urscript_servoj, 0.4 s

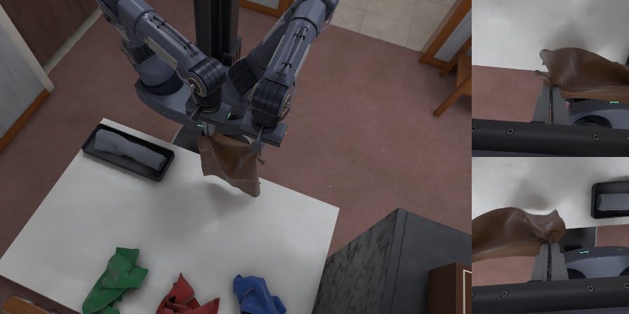R joints -52 45 13 68 -18 87 67, 330 179 1127, 0 0 -100, -1 -100 0, 3. L joints -35 -9 -35 104 -25 84 3, 329 329 1127, 0 0 -100, 0 -100 0, 3. Torso joints 528. Base. Camera 799 403 1940, -45 -13 -88, -36 93 5
servoj([-0.9062, 0.7775, 0.2305, 1.1914, -0.3207, 1.5116, 1.1767]) # right
rq_move(249) # right
servoj([-0.6077, -0.1533, -0.6102, 1.8101, -0.4403, 1.4700, 0.0487]) # left
rq_move(249) # left
set_torso([0.528])
set_base([0.000, 0.000, 0.0000])

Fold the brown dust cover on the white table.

servoj([-0.9360, 0.8019, 0.2333, 1.2659, -0.3184, 1.4205, 1.2353]) # right
rq_move(255) # right
servoj([-0.6132, -0.2190, -0.6697, 1.9221, -0.4933, 1.4007, 0.0388]) # left
rq_move(254) # left
set_base([0.000, 0.000, 0.0003])
